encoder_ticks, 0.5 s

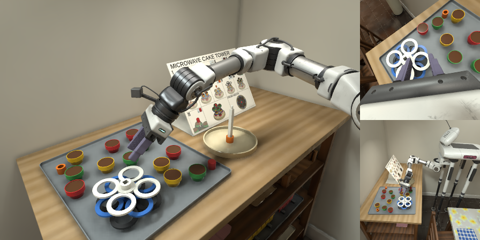R joints 23 98 -89 117 -108 51 39, 657 387 134, 29 61 -74, 90 -43 0, 42. Torso joints 634. Base. Camera 179 615 482, 69 -56 -46, -65 -76 -4
2314,3160,1032,3383,821,2633,2488,42,634,0,0,2048

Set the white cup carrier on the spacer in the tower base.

2220,3153,1016,3383,754,2663,2587,42,634,0,0,2048
